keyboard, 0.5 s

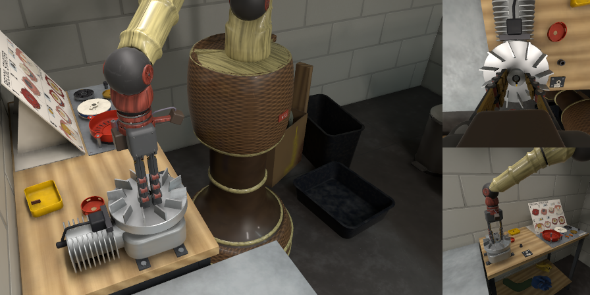R -161 583 658, 1 100 1, -43 -1 90, 42. Base. Camera 718, 0 58 81, 100 0 0

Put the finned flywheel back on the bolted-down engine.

> f10 x9
